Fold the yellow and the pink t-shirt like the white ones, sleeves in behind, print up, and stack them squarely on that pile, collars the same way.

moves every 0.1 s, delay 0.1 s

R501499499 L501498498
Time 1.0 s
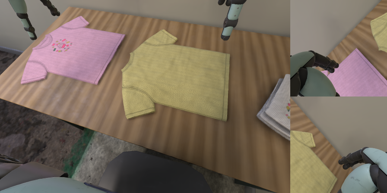C562 R533535308500600500525500597081t513490603i518589604m503590605e598496260 L432549332500600500475500403081t513510603i518411604m503410605e372534267 E515550

E490500
E466500
R501498498 E432500
E401500
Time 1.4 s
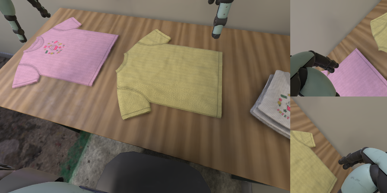C562 R527535310500600500517500599081t513490603i518589604m503590605e595496268 L425549326500600500483500402081t513510603i518411604m503410605e369534257 E510550

E381500
E378500
R501499499 E392501
E422501
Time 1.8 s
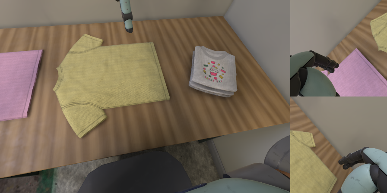C561 R487535313500600500470500595081t513490603i518589604m503590605e567496308 L389549280500600500530500405081t513510603i518411604m503410605e372534194 E482550

hold
hold
hold
hold
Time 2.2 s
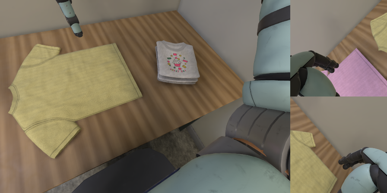C560 R471535309500600500451500587081t513490603i518589604m503590605e550497320 L381549257500600500549500413081t513510603i518411604m503410605e382534169 E470550

hold
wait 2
E507501
E529507
E561516
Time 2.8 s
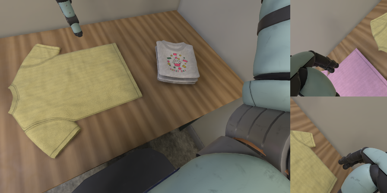C560 R472535309500600500452500588081t513490603i518589604m503590605e552497319 L381549258500600500548500412081t513510603i518411604m503410605e381534170 E471550

E588524
E598526
E587523
E558515
